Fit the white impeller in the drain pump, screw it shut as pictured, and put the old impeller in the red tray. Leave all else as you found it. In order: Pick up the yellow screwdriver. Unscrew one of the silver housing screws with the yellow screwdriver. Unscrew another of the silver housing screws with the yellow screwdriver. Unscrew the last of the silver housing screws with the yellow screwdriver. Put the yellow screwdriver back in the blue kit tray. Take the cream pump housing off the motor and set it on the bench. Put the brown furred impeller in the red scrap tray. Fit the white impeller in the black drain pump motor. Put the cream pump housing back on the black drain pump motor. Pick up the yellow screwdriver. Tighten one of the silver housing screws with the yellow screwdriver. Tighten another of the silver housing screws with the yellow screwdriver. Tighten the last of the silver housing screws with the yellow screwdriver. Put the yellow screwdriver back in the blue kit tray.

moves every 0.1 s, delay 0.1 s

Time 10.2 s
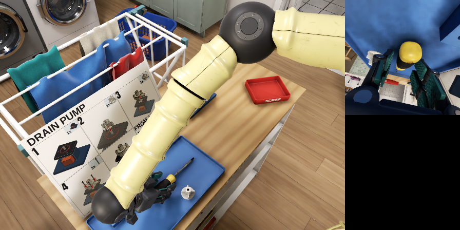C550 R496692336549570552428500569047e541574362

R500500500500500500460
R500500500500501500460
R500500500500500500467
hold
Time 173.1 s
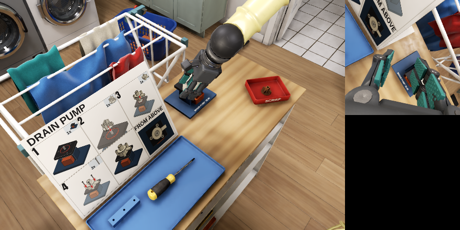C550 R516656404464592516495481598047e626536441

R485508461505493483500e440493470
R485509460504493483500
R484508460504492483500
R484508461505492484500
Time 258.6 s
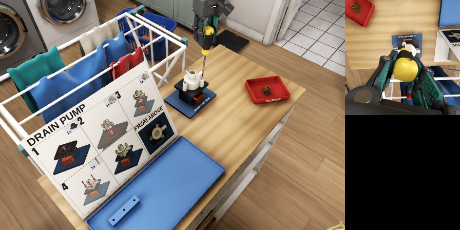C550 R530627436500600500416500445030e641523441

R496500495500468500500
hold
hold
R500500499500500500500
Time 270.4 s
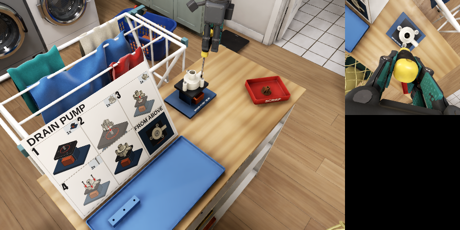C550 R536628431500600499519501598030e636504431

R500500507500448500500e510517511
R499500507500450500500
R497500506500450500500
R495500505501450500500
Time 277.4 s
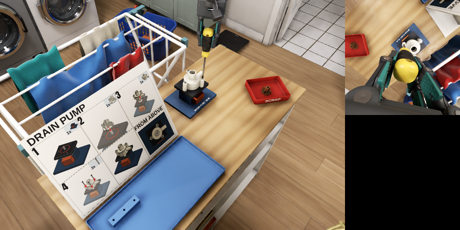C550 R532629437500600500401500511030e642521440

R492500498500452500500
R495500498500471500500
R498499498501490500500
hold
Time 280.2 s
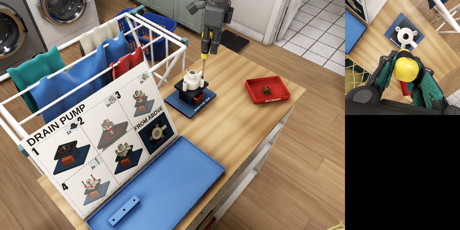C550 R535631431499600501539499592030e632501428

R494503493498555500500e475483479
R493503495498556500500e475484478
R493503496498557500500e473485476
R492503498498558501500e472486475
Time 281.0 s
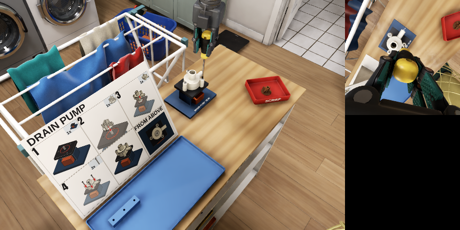C550 R529631429500600500586501449030e608485406

R498496504500542499500
R500493501500519499500
R502493497500490499500e509499506
R503496495500462500500
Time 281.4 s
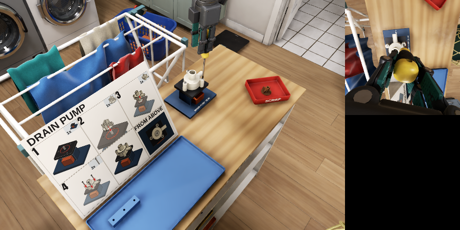C550 R528630431500600500542500409030e601482398

R505500495500447500500
R506501496500444500500
R506500496500444500500
R507499496500443500500e529516529
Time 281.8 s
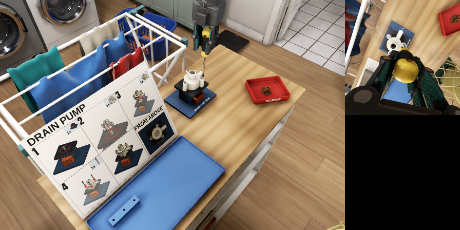C550 R530629429500600500591500459030e612486409

R508499499500443500500e528518527
R508500501499443500500e528520527
R508501503499444500500
R507500505500445500500
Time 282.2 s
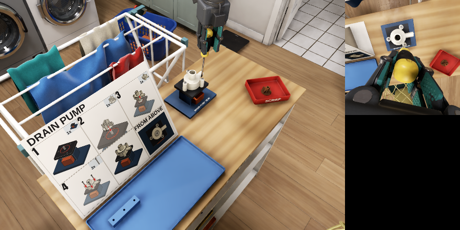C550 R533629428500600500590500544030e625494421

R505500505500446500500
R504500505500448500500
R502500507500448500500
R501500507500448500500e512518513
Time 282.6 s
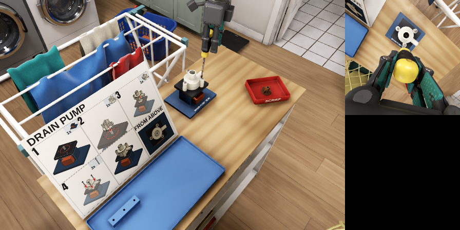C550 R536629431500600499528501596030e636504431

R499500507500448500500e512521513
R497500506501449500500e512525514
R497500506501451500500
R496499506500451500500
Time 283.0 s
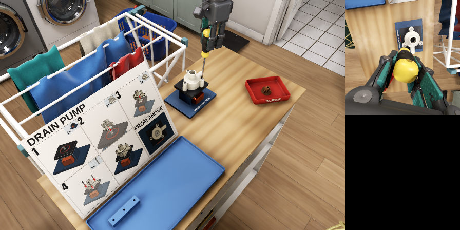C550 R535629434500600500451500587030e641514437

R495500504500450500500
R493500503500450500500
R492500502500450500500
R492500501500450500500
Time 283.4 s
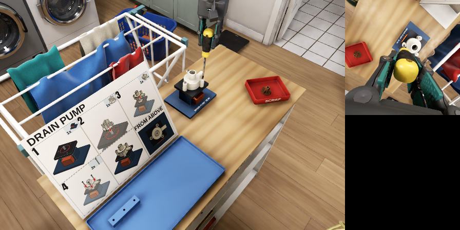C550 R533629436500600500404500529030e643521440

R493500499500450500500
R493499497500453500500
R495499498500470500500
hold
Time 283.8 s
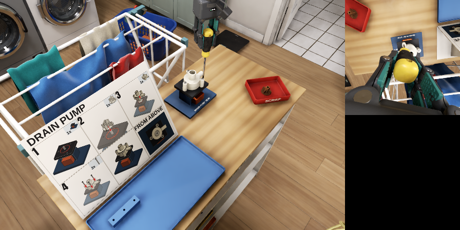C550 R530629436500600500410500456030e642526442

hold
R500499499501500500500
hold
hold
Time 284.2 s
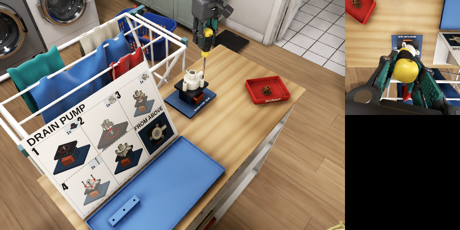C550 R530629436500600500415500448030e641527442

R499501500
R499502501
R499505500
R500507499
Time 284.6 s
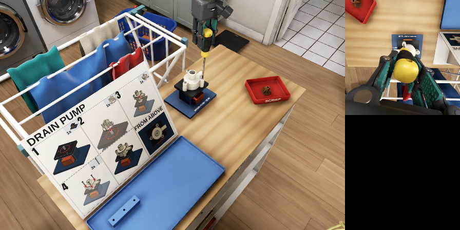C550 R529630437500600500415500448030e641527442

R501505500500506500500
R503504500499515500500
R505504500499527500500
R507504500499538500500
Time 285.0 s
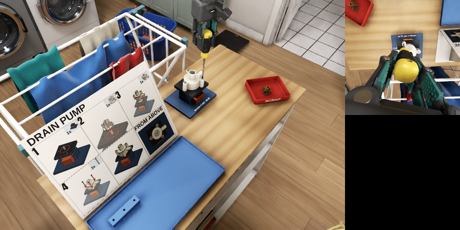C550 R530631437500600500409500457030e641527442

R508504498499545500500
R508504496499549500500
R507504495499550500500e498486495
R506504494499550500500e496485494
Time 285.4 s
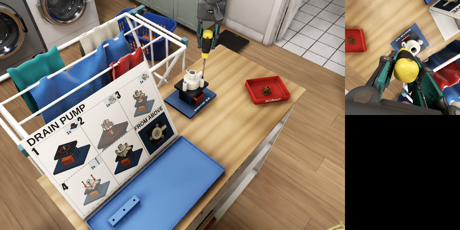C550 R533631437499600501402499521030e642523441

R505504494499550499500
R504504493499551499500e492484491
R504504493499551500500e489479488
R503504492498551500500e488480488
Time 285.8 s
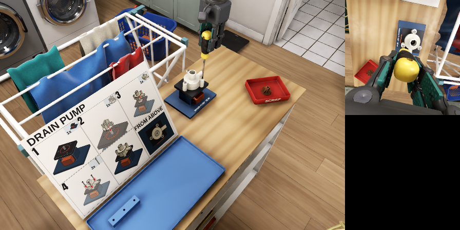C550 R535631434499600501444499583030e640515438

R501503492498551499500
R500503492498552499500
R499503492498553499500
R497503491498553500500e480482484
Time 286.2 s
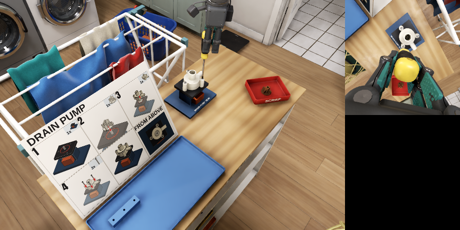C550 R535631432499600502519499598030e635505432

R496503492498554500500e477481481
R494503493498556500500e476482480
R493503495498557500500e475484479
R492503496498557500500e474484478
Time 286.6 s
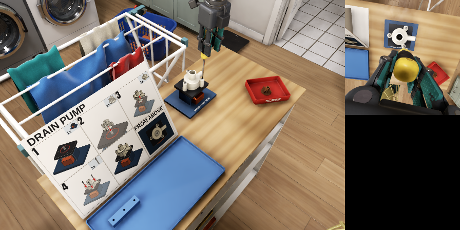C550 R533631429500600502585499553030e626496423

R492503498498557501500e473485476
R493503500498558501500
R493503502499558500500
R494502504499558500500
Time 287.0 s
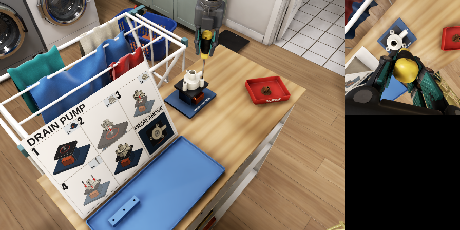C550 R530631429500600501595500469030e614488412

R496500505500557500500e472489471
R498496504500543500500e480491477
R499493501500519499500e495495492
R502493498500489499500
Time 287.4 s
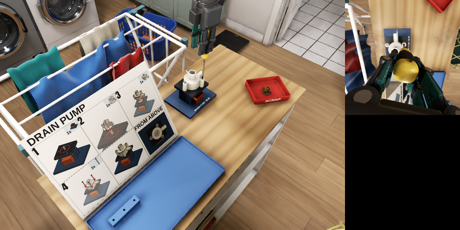C550 R528631431499600500545501411030e604484401

R504497496500462500500
R505500495500448500500
R505500495500444500500
R506499496500443500500
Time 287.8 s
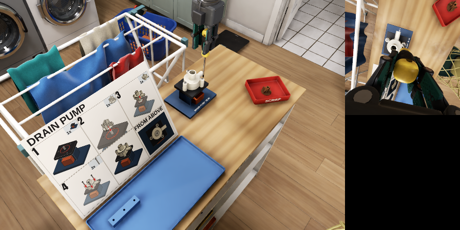C550 R529629429500600500580500440030e611486408

R508499497500443500500e528518528
R508500499499444500500e526519526
R508501501500443500500
R507501503500444500500
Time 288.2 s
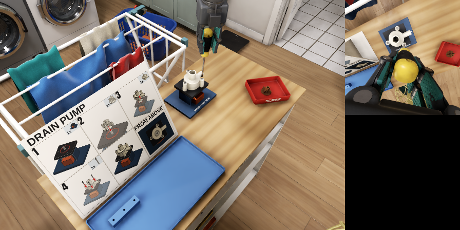C550 R532629428500600500597500523030e624493421

R507500504500445499500
R505500505500446500500
R503500506500447500500
R502500507500449500500
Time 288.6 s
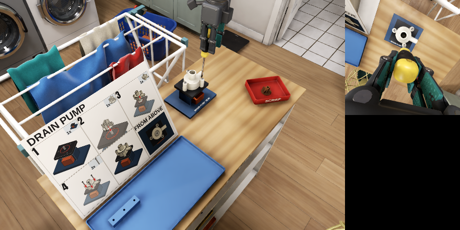C550 R535629430500600500546500589030e635504431

R501499507500450500500
R500500506500450500500
R498500506500450500500e510522512
R496500506500451500500
